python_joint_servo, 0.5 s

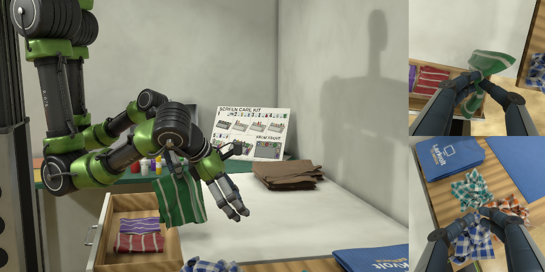R joints 41 0 119 47 -99 73, 487 -442 1009, 51 -24 -83, -36 -93 5, 8, tips 0 -13 146, 12 11 147, -12 12 147. L joints -36 -8 128 23 -79 132, 390 -38 989, 25 -5 -97, 12 -99 8, 0, tips 0 10 144, 12 -2 147, -12 -3 145. Torso joints 699. Base. Camera 292 -1324 1326, 14 98 -17, 99 -14 -2
right.servo_j([0.717, 0.000, 2.078, 0.817, -1.729, 1.268])
right.gripper.move(0.008)
right.move_thumb(0.000, -0.013, 0.146)
right.move_index(0.012, 0.011, 0.147)
right.move_middle(-0.012, 0.012, 0.147)
left.servo_j([-0.631, -0.141, 2.228, 0.402, -1.374, 2.304])
left.gripper.move(0.000)
left.move_thumb(0.000, 0.010, 0.144)
left.move_index(0.012, -0.002, 0.147)
left.move_middle(-0.012, -0.003, 0.145)
torso.move(0.699)
base.move(0.000, 0.000, 0.000)

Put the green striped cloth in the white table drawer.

right.move_thumb(0.000, -0.013, 0.145)
right.move_index(0.012, 0.012, 0.147)
right.move_middle(-0.012, 0.012, 0.146)
left.servo_j([-0.781, -0.299, 2.319, 0.336, -1.268, 2.493])
left.move_thumb(0.000, -0.020, 0.125)
left.move_index(0.012, 0.025, 0.130)
left.move_middle(-0.012, 0.020, 0.132)
